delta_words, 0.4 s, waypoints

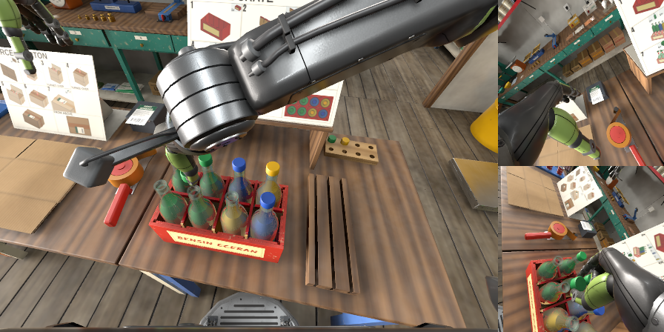R -108 299 223, 0 100 1, -61 -1 79, 13, tips 16 27 124, 15 65 125, 7 45 63, -10 43 56, -22 41 51. L -385 185 424, 0 100 0, 1 0 -100, 96, tips 15 12 123, 21 -106 124, 4 -106 125, -13 -107 122, -28 -104 102. Base. Head 0 52. Camera 601, 0 78 62, 100 0 0

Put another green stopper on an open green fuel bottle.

R left 4 down 27 close 13t500512497i502489497m500500500r500499500l500500500 L right 0 B500500500 E500500
